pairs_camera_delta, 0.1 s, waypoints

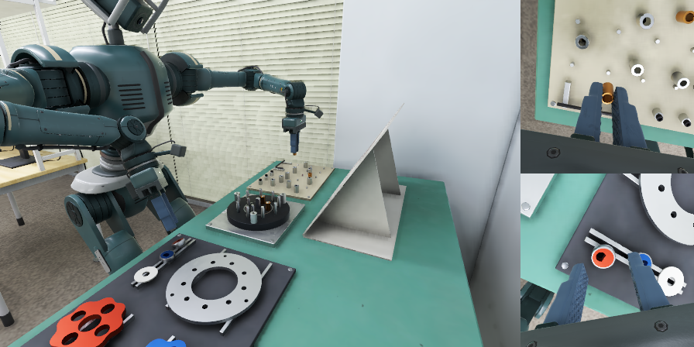R -194 104 602, 41 91 12, 22 3 -98, 42. L 129 -91 1036, 3 93 35, -46 33 -82, 12. Base. Camera 363, -3 -94 -35

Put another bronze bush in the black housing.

R: position x=+0 y=+0 z=+0 rotation rx=+0.1 ry=-0.4 rz=+0.0 grip=-1 | L: position x=-19 y=+12 z=-47 rotation rx=+0.0 ry=+0.2 rz=-0.2 grip=-12 | base forward=+0 left=+0 turn_left=+0.0
